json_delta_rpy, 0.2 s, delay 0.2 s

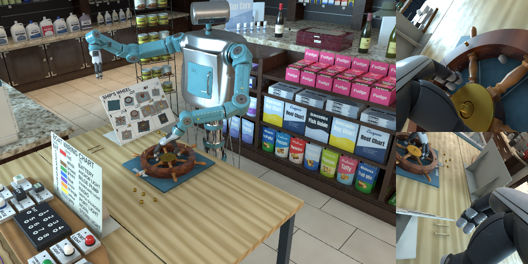R 538 -380 353, -1 0 -100, 58 81 -1, 45, tips 15 17 125, 21 77 125, 4 77 125. L 553 188 55, 0 2 -100, -86 52 1, 96, tips 15 11 123, 21 -104 125, 4 -104 125. Base. Camera 1521 1383 991, -62 -63 -47, -70 72 -3

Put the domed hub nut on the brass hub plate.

{"right": {"position": {"x": -8.3, "y": -6.3, "z": -21.0}, "rotation": {"roll": 0.0, "pitch": 0.0, "yaw": -1.0}, "grip": 0.49, "thumb": {"thumb_x": 0.0, "thumb_y": -1.1, "thumb_z": 0.0}, "index": {"index_x": 0.0, "index_y": 1.0, "index_z": 0.0}, "middle": {"middle_x": 0.0, "middle_y": 1.0, "middle_z": 0.0}}}
